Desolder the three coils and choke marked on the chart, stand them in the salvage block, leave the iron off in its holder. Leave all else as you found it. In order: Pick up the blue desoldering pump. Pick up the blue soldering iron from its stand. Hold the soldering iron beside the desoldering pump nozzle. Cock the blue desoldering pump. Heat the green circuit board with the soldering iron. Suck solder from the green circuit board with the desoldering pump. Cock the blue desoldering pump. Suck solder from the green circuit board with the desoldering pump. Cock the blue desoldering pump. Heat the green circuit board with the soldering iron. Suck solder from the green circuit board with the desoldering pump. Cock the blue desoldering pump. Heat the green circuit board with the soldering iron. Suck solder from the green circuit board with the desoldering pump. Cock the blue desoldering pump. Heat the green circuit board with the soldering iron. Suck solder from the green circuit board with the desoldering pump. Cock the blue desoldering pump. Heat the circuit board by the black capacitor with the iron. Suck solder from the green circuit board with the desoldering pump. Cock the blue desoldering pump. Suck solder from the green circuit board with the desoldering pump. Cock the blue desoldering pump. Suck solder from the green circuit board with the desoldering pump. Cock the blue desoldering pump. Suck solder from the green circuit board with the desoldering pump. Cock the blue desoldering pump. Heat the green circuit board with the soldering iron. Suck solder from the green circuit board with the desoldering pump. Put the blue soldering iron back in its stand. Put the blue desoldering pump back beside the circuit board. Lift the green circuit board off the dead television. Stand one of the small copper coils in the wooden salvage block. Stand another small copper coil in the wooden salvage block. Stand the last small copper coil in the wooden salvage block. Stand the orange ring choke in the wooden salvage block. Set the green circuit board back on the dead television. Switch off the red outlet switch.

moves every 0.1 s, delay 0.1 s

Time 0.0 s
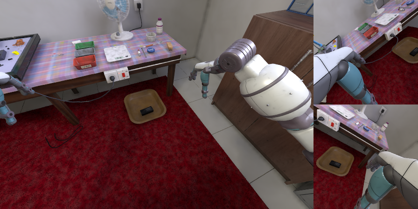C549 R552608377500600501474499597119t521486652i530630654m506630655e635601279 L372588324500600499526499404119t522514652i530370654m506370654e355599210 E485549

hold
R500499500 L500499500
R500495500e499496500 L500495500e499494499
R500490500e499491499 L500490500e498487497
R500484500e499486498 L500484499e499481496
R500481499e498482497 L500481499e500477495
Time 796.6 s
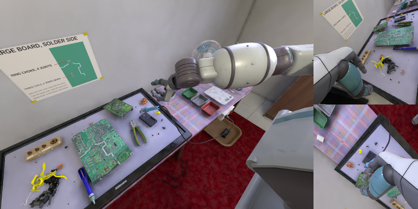C546 R495602381431526568520596483020t521538653i530578654m506578655e633542337 L338618243500600500495500400025t522474653i522410655m508446593e372541113 E460546

B493479485
B492475483
B491472481
B490469478
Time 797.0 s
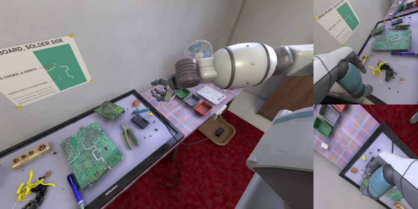C546 R495602381431526568520596483020t521538653i530578654m506578655e636542337 L338618243500600500495500400025t522474653i522410655m508446593e372541115 E460546

B489466476
B488464474
B487462473
B486460472
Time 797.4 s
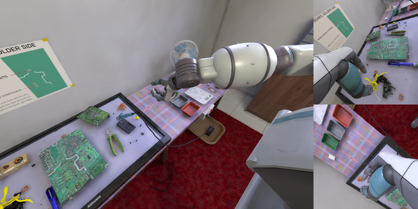C546 R495602381431526568520596483020t521538653i530578654m506578655e636542337 L337618243500600500495500400025t522474653i522410655m508446593e372541115 E460546

B486459472
B486459471
B486459471
B486459471
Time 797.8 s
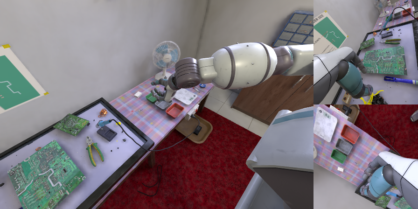C546 R495602381431526567520597483020t521538653i530578654m506578655e636542337 L337617243500600500495500400025t522474653i522410655m508446593e372541115 E460546

B486460471
B486461472
B487463473
B488464475
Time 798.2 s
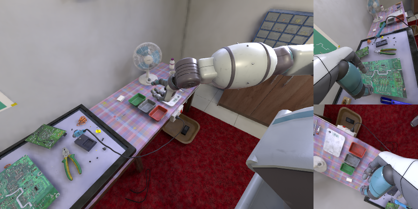C546 R495602381431526567520597483020t521538653i530578654m506578655e636542337 L337618243500600500495500400025t522474653i522410655m508446593e372541115 E460546

B489467477
B490469479
B491473481
B492476483
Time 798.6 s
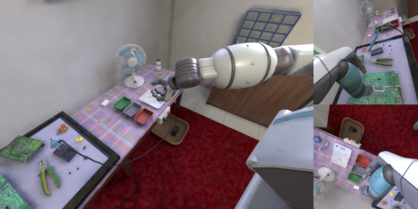C546 R495602381431526567520597483020t521538653i530578654m506578655e635542337 L337617243500600500495500400025t522474653i522410655m508446593e372541115 E460546

B493480485
B495483488
B496488491
B498492494
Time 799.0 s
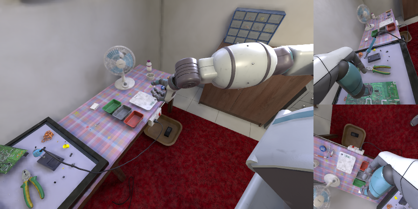C546 R495602381431526567520597483020t521538653i530578654m506578655e633542337 L337617243500600500495500400025t522474653i522410655m508446593e371541114 E460546

hold
hold
hold
hold
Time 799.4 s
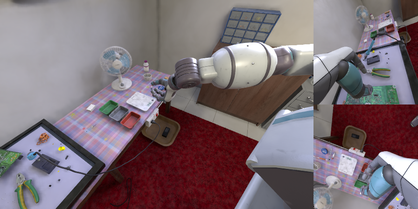C546 R495602381431526567520597483020t521538653i530578654m506578655e633542337 L337618243500600500495500400025t522474653i522410655m508446593e371541113 E460546

hold
hold
Rt503501500i500503501
Rt527509499i501523502m500513504
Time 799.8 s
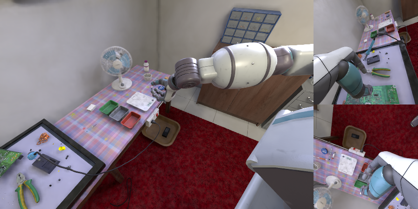C546 R495602381431526567520597483020t521538653i530578654m506578655e633542337 L337617243500600500495500400025t522474653i522410655m508446593e371541113 E460546

Rt554533486i503562493m499540506
Rt557554466i506582474m500576495
Rt532566450i506569463m501585475
Rt497559452i504535474m501563467
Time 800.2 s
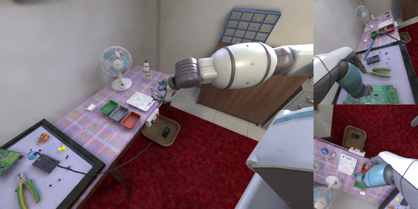C546 R495602381431526567520596483047t584580630i535655640m505642658e633542337 L337618243500600500495500400025t522474653i522410655m508446593e371541113 E460546

Ri501512488
Rt489515487i499501499
Rt499496503i493479519m500484513
Rt496478514i488441535m499428527
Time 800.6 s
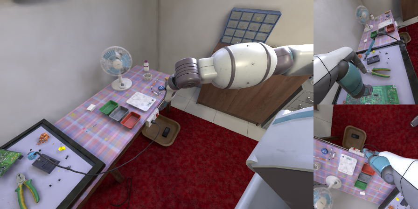C546 R495602381431526568520597483033t576627591i536675623m506686629e633542337 L337618243500600500495500400025t522474653i522410655m508446593e371541113 E460546

Rt485461517i491405530m501383495
Rt469449507i497411511m503398450
Rt464451497i500446497m503448445
Rt473468492i500480496
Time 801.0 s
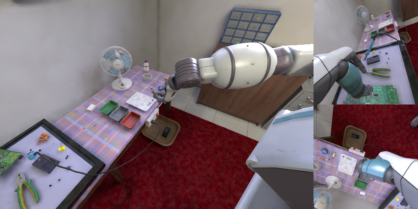C546 R495602381431526567520597483000t558589608i525583659m507566626e633542337 L337618243500600500495500400025t522474653i522410655m508446593e371541113 E460546

Rt485484494i500495499m501497491
Rt488494495i499503500m500500494
R503507503t494498497i500498499
R509525510t498499498i500498499
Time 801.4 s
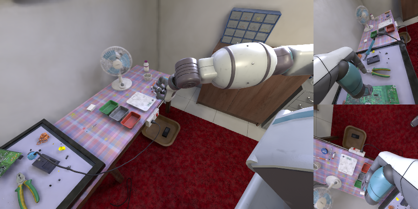C546 R495602381431526567520597483000t531555602i526560653m508554594e633542337 L337618243500600500495500400025t522474653i522410655m508446593e371541113 E460546

R515541516t499500498i501496499
R519549518
R520550519i500498500
R519550519500501500500i500501500
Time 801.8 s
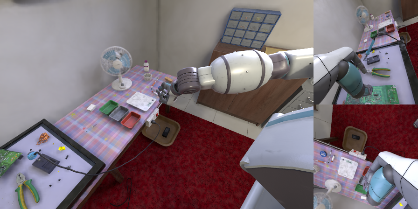C546 R501618388431526568520597483000t530555600i527557653m508554593e634543336 L337618243500600500495500400025t522474653i522410655m508446593e371541113 E460546

R519550518i500499500
R519549518i500499500
R519549519499500500500i499502501
R519549519
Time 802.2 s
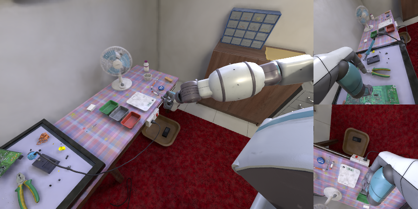C546 R508638395431526568519597483000t530555600i526559653m508554593e633546337 L337618243500600500495500400025t522474653i522410655m508446593e371541113 E460546

R519550518
R519550518500501500500
R518550518i500499500
R519549519e486515510
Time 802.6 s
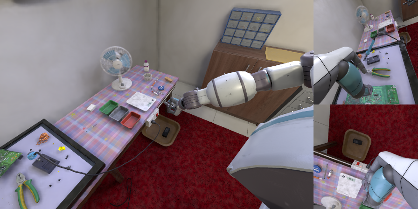C546 R514655402431526568519597482000t530555600i526560654m508554593e630550339 L337618243500600500495500400025t522474653i522410655m508446593e371541113 E460546

R518549518
R514549518499501500500
R510550515i500499500
R504548513
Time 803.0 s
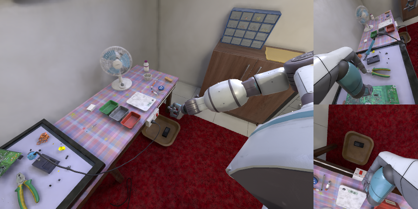C546 R522677410432526568518597482000t530555600i526560654m508554593e623560344 L337617243500600500495500400025t522474653i522410655m508446593e371541113 E460546

R499545511500500500500i500499500
R494544509
R491543508
R488544507
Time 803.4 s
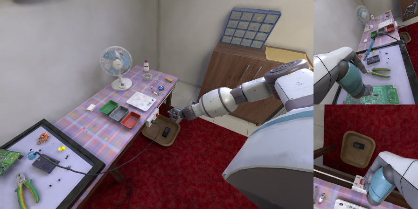C546 R521695415431526568518597482000t530555600i526560654m508554593e614572346 L337617243500600500495500400025t522474653i522410655m508446593e371541113 E460546

R487544507
R487544507
R487544507
R487544507
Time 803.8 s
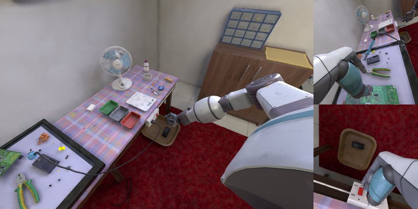C546 R516713418431526568518597482000t530555600i526560654m508554593e604588346 L337617243500600500495500400025t522474653i522410655m508446593e371541113 E460546

R488537505
R494521503
R498506501
hold
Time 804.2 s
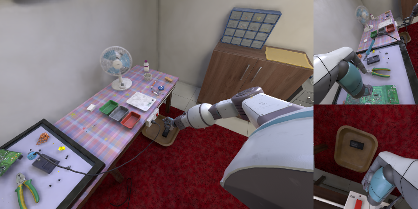C546 R512725420431526568518597482000t530555600i526560654m508554593e598596344 L337617243500600500495500400025t522474653i522410655m508446593e371541113 E460546

hold
hold
hold
hold
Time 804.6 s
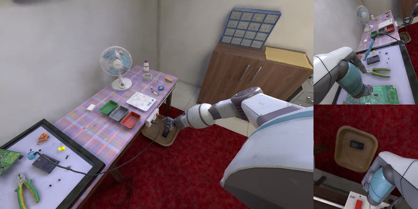C546 R512725420432526568518597482000t530555600i526560654m508554593e597596345 L337617243500600500495500400025t522474653i522410655m508446593e371541113 E460546

R499500501
hold
hold
hold
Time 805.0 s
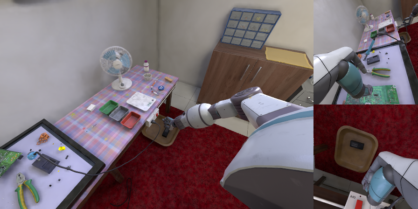C546 R511725420431526568518597482000t530555600i526560654m508554593e597596345 L337617243500600500495500400025t522474653i522410655m508446593e371541113 E460546

R492493502
R483486504
R477481506
R479483505
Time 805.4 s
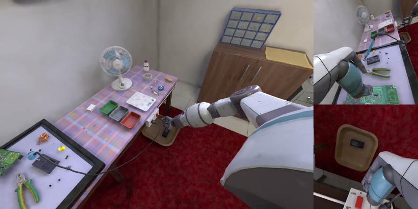C546 R507722421431526568518597482000t530555600i526560654m508554593e595593348 L337617243500600500495500400025t522474653i522410655m508446593e371541113 E460546

R483488505
R487495505
R491499505
R491500505
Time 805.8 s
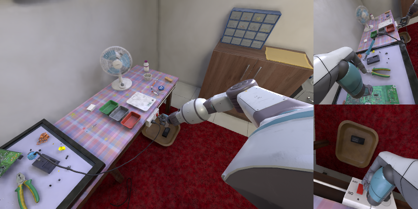C546 R501717423432526568518597482000t530555600i526560654m508554593e591591351 L337617243500600500495500400025t522474653i522410655m508446593e371541113 E460546

R492500505i500499500
R491499505
R494499503
hold
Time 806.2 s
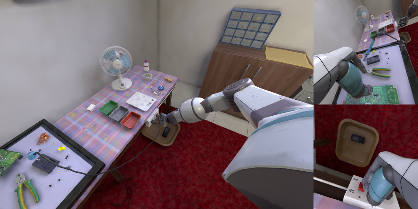C546 R499718425432526568519596481000t530555600i526560654m508554593e589591352 L337617243500600500495500400025t522474653i522410655m508446593e371541113 E460546

hold
R506499497
R518498490
R527495485
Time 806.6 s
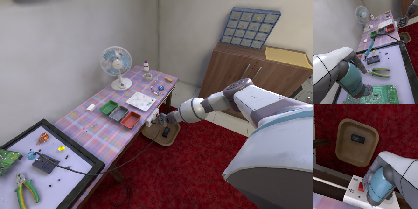C546 R501718424432526568518597481000t530555600i526560654m508554593e592590350 L337617243500600500495500400025t522474653i522410655m508446593e371541113 E460546

R530490483i500499500
R529481483
R529474483
R528468484
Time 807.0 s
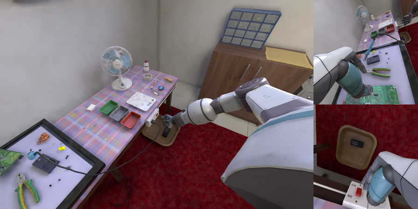C546 R512712417432526568518597481000t530555600i526559654m508554593e605584347 L337617243500600500495500400025t522474653i522410655m508446593e371541113 E460546

R526469486
R516480491
R506492496
hold
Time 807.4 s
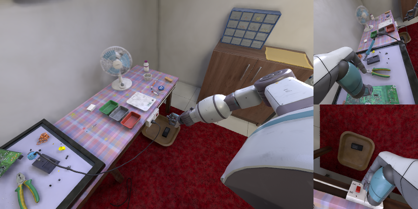C546 R521702412432526568518597481000t530555600i526559653m508554593e614576345 L337617243500600500495500400025t522474653i522410655m508446593e371541113 E460546

R500501501
hold
R501500500
hold
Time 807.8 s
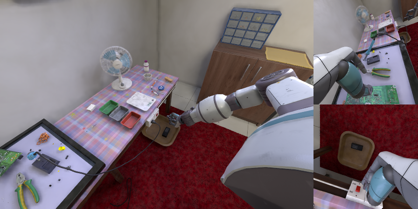C546 R521702412432526568518597482000t530555600i526559653m508554593e614576345 L337617243500600500495500400025t522474653i522410655m508446593e371541113 E460546

R502500500
hold
hold
hold
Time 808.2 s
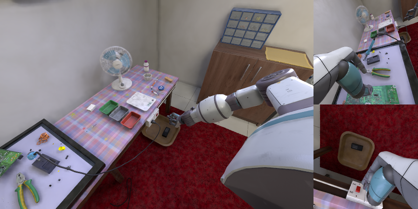C546 R521702412432526568518597482000t530555600i526559653m508554593e614576345 L337617243500600500495500400025t522474653i522410655m508446593e371541113 E460546

hold
hold
hold
hold
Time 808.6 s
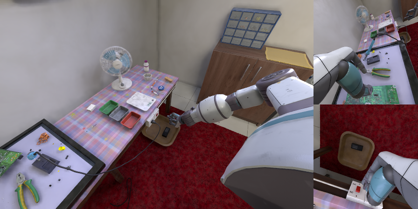C546 R521702412432526568518597482000t530555600i526559653m508554593e614576345 L337617243500600500495500400025t522474653i522410655m508446593e371541113 E460546

hold
hold
hold
hold
